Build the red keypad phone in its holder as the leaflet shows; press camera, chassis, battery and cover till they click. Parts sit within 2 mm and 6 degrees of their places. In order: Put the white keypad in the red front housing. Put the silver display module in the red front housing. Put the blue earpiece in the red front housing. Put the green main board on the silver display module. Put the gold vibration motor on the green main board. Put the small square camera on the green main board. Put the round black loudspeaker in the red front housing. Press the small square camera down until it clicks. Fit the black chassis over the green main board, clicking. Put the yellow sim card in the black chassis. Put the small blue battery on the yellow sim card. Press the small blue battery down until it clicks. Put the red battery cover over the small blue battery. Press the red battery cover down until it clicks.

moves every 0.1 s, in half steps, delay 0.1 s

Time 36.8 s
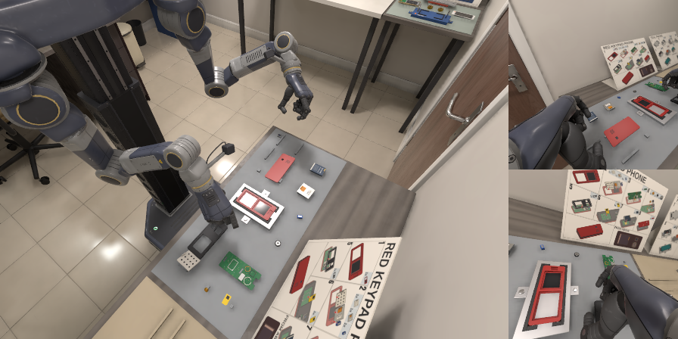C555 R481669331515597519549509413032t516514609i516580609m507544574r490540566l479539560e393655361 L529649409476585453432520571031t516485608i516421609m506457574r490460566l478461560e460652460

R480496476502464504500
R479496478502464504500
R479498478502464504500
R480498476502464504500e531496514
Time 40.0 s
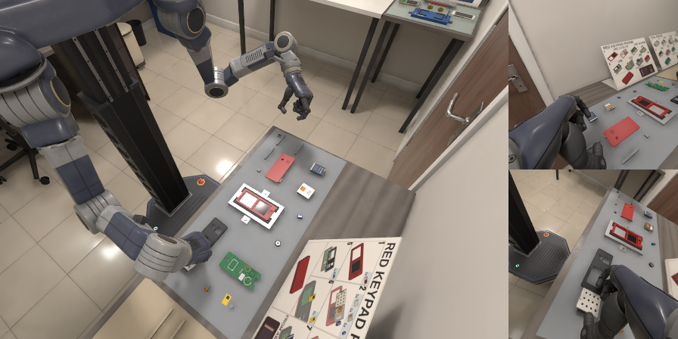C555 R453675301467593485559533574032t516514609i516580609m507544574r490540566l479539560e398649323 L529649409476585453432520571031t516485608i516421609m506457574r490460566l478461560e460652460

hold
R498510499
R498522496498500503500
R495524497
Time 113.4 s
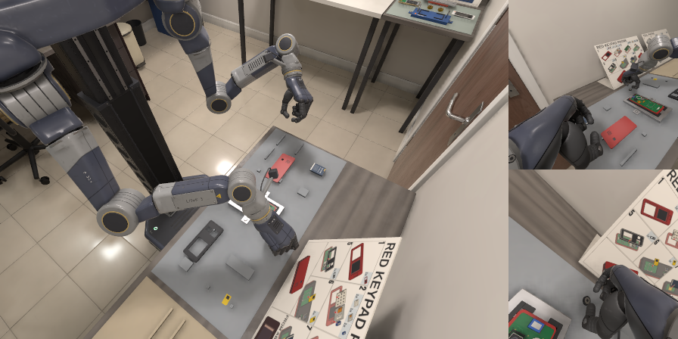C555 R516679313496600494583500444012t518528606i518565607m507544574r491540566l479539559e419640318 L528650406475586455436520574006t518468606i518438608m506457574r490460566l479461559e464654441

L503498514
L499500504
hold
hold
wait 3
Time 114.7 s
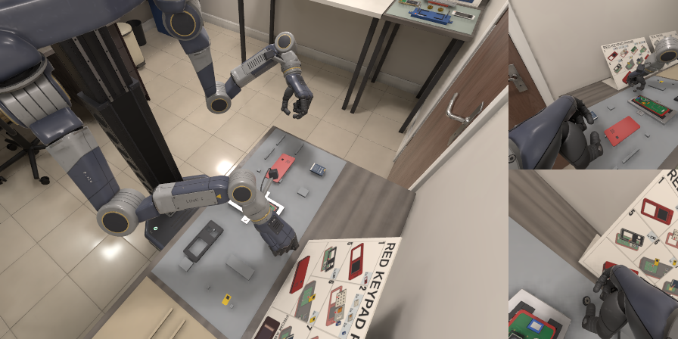C555 R517679313496600494583500444012t518528606i518565607m507544574r491540566l479539559e419640318 L529649409476585453432520571006t518468606i518438608m506457574r490460566l479461559e463654441

R498522499
R498516499
hold
R497502501
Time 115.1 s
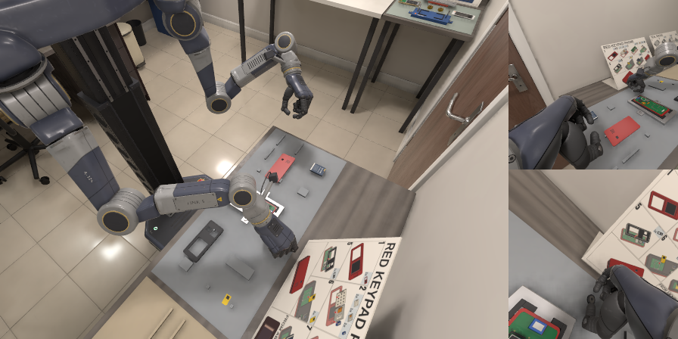C555 R517683313496600494583500444012t518528606i518565607m507544574r491540566l479539559e418641319 L529649409476585453432520571006t518468606i518438608m506457574r490460566l479461559e463654441

hold
Rt500505500i500496500
hold
Ri500496500
Ri501495501
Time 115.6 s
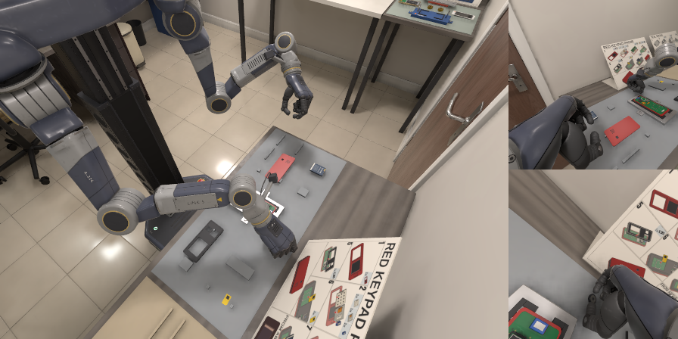C555 R516684313496600494583500444007t518531607i518563607m507544574r491540566l479539559e418641319 L529649409476585453432520571006t518468606i518438608m506457574r490460566l479461559e463654441

Rt500502500
Rt500501500i500500501
Rt500500498i500499498
Rt500503497i500496497m500500497r500500497l501501498
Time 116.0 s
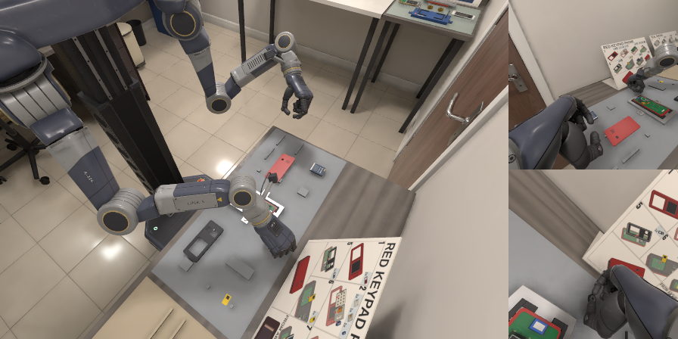C555 R517684313496600494583500444004t518532607i518560609m507544574r491540566l479539559e418641319 L529649409476585453432520571006t518468606i518438608m506457574r490460566l479461559e463654441

R497492501
R497476501t501504498i501495498m500500497l501501497
R491458513m500500497r500500497
R481446535m500500497l500500498e503496495
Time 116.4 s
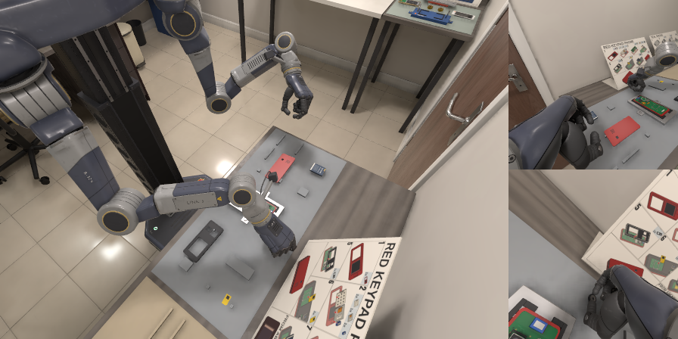C555 R516682313496600494583500444004t518533606i518560608m507544571r491540563l479540557e419641319 L529649409476585453432520571006t518468606i518438608m506457574r490460566l479461559e463654441

R472450556t500503499m500500497r499500497l500500498
R463466572m500500497r499500497l500500498
R461488578
R465508568m500500497r500501497l500501498
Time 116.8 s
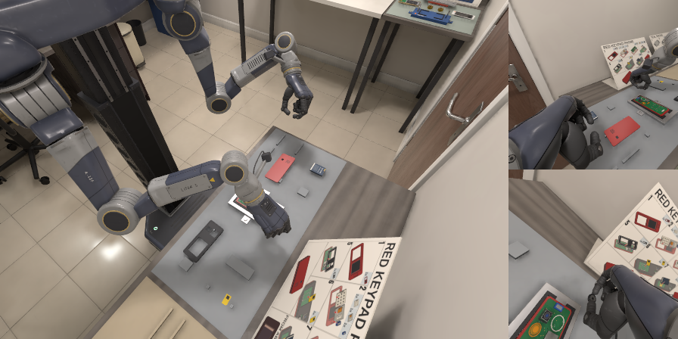C555 R511672324497600494583499444004t518532607i518560608m507544567r490540560l479540555e418642321 L529649409476585453432520571006t518468606i518438608m506457574r490460566l479461559e463654441

R474522548
R485528526502500501500t499503498i500497498m500501498l500501498
R492524512t499502499i500498499m500501500r500502500l501500500 L498498499
Rm500500502r500501501l500500501
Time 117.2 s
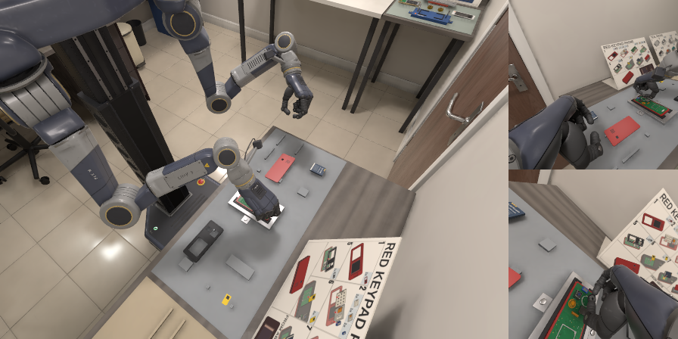C555 R506676335496600494583500444004t518532607i518560608m507544565r490541557l478541552e415646325 L529649409476585453432520571006t518468606i518438608m506457574r490460566l479461559e463654441

Rr500501502
Rm500499502r500500502l500499502
hold
hold
hold
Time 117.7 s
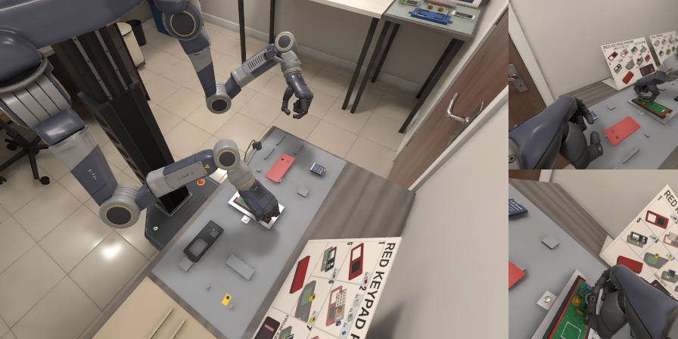C555 R505677336496600495583500444004t518532607i518560608m507544567r490542560l478540555e414646326 L529649409476585453432520571006t518468606i518438608m506457574r490460566l479461559e463654441

hold
R498498499
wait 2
R498502499
R498506499
R498508499
R498506499
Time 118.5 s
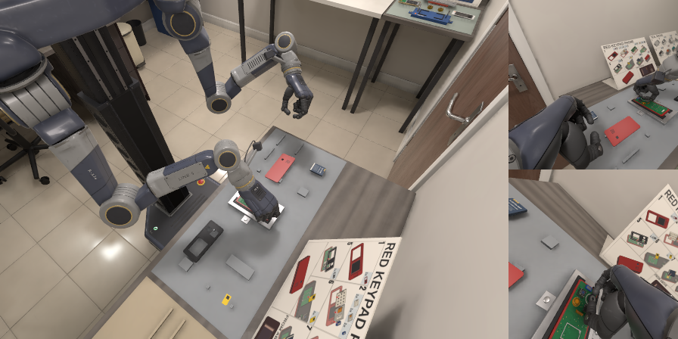C555 R506678336496600495583500444004t518532607i518560608m507544567r490542560l478540555e414646326 L529649409476585453432520571006t518468606i518438608m506457574r490460566l479461559e463654441

hold
R497500501
hold
hold
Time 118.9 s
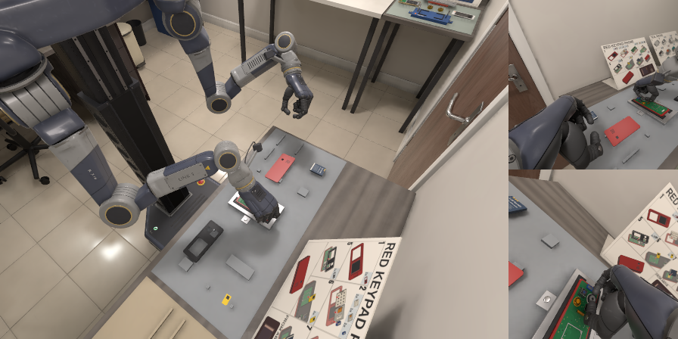C555 R506679335496600494583500444004t518532607i518560608m507544567r490542560l478540555e414646326 L529649409476585453432520571006t518468606i518438608m506457574r490460566l479461559e463654441

hold
hold
R497500501
hold
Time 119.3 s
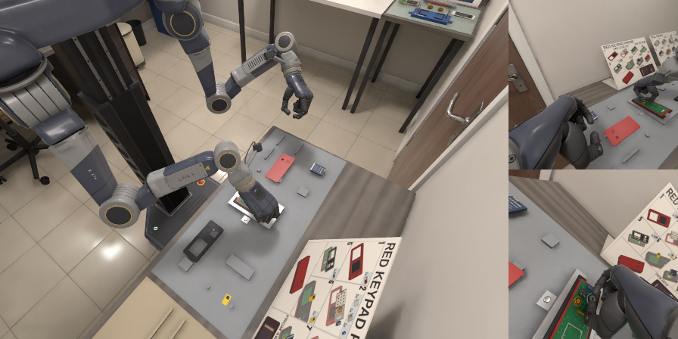C555 R506679335496600495583500444004t517532607i518560608m507544567r490542560l478540555e414646326 L529649409476585453432520571006t518468606i518438608m506457574r490460566l479461559e463654441

hold
R497500501t500501499i500499499
Rt500500501i500499500
Rt500498500i500501500
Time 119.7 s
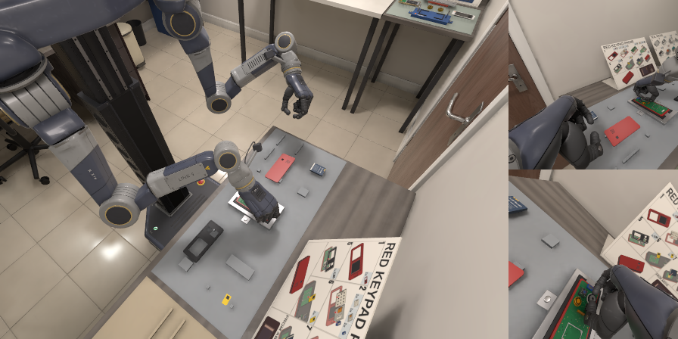C555 R506679336496600495583500444004t517533606i518560608m507544567r490542560l478540555e414646326 L529649409476585453432520571006t518468606i518438608m506457574r490460566l479461559e463654441

Rt500496501i500503500
hold
Rt500497500
hold
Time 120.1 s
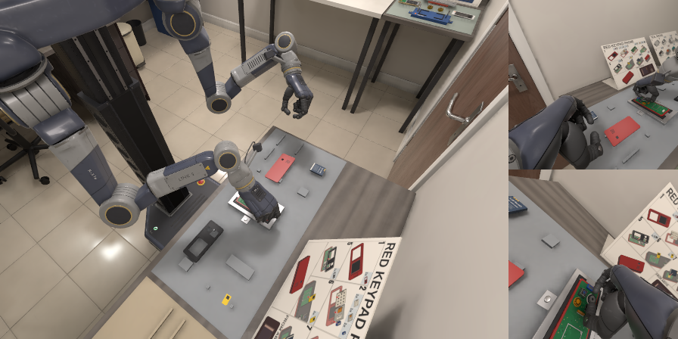C555 R506679336496600495583500444009t517530607i518563608m507544567r490542560l478540555e414646326 L529649409476585453432520571006t518468606i518438608m506457574r490460566l479461559e463654441

hold
R497496501
R497486501
R498478499t500501500i499501500m500500502r500499502l500500501
R498476499m500500504r500498503l500500502
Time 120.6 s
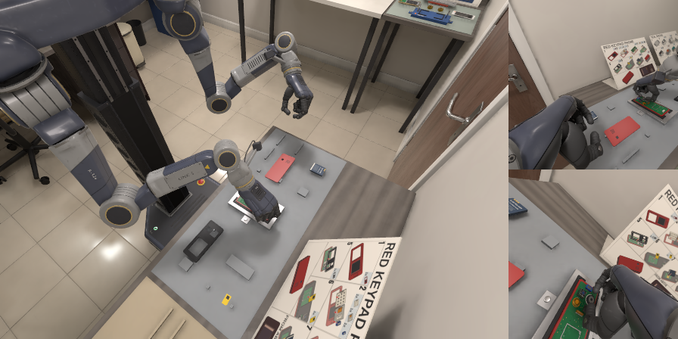C555 R506677336496600495583500444010t517528606i518563608m507544567r490542560l478540555e414646326 L529649409476585453432520571006t518468606i518438608m506457574r490460566l479461559e463654441

R497480501i500501500m500500505r500499505
R497488501m500500505l500500502
Rr500500502
Rr500500502l500500502
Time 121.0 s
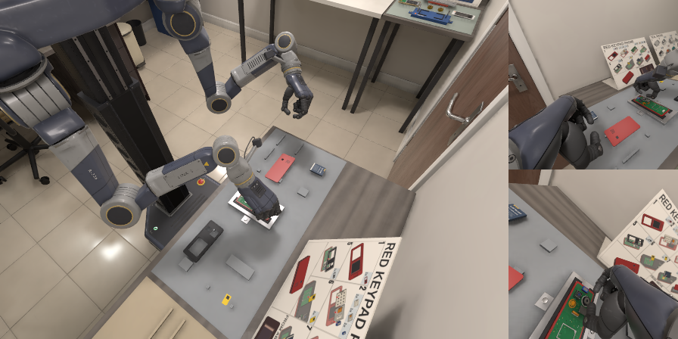C555 R506674336496600495583500444009t518530606i518564608m507543573r490540565l478540557e415646325 L529649409476585453432520571006t518468606i518438608m506457574r490460566l479461559e463654441

hold
R502502504501500498500t500505500i500495500l501499502e505494493
R507506515505500496500
R509510518506500495500i500495500
R510510521506500495500t500502500i501495500
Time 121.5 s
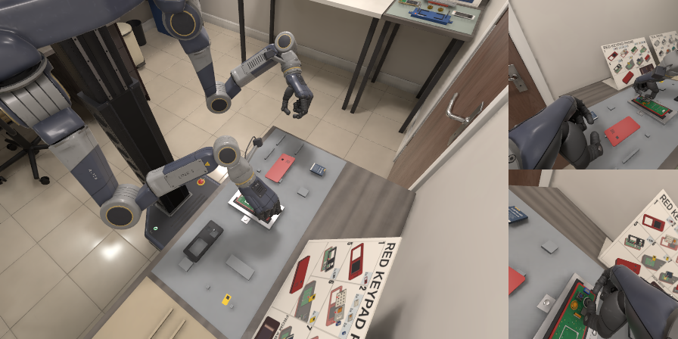C555 R507675337497600496583500444004t517533606i518561608m507543574r490540566l479539559e416645325 L529649409476585453432520571006t518468606i518438608m506457574r490460566l479461559e463654441

R506506516505500496500t500501500i501495500m499500501
R502502508t500501500i501495500
R499502502t500502500i500495500
R498508499t500503500i500496500
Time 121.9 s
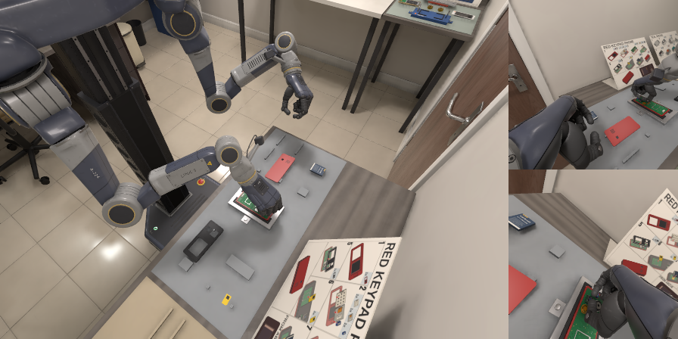C555 R509676341500600500583500444000t518535606i519555608m506543574r490540566l479539560e416645326 L529649409476585453432520571006t518468606i518438608m506457574r490460566l479461559e463654441

R497512501t500504500
R497512501
R497512501t500504500
R496516499t500504500
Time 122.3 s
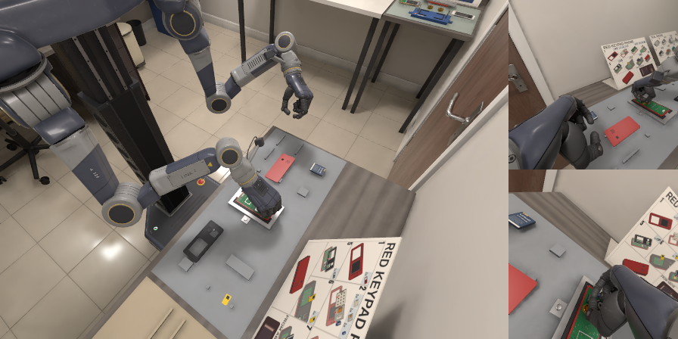C555 R509678341500600499583499444000t517539606i519552608m506543574r490540566l479539560e415646326 L529649409476585453432520571006t518468606i518438608m506457574r490460566l479461559e463654441

R496520499
R496524499t500501500i500500501
R496524499t502507496i502492496m500500499r500500498l500500499
R496524499t503515490i504485490m500500497r500500497l500500497
